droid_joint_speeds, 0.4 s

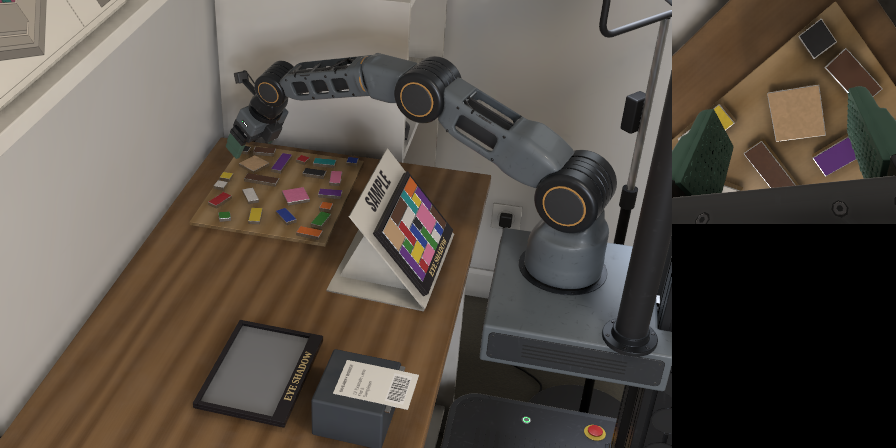R joints 17 62 47 -8 43 -164, 733 -229 73, 42 -23 -88, -49 -87 -1, 83. Torso joints 415. Base. Camera 110 1479 1111, 20 -80 -57, -97 -25 1

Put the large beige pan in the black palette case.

[0.02, 0.10, -0.02, -0.02, -0.09, 0.00, 0.44, 0.000, 0.000, 0.000, 0.000]
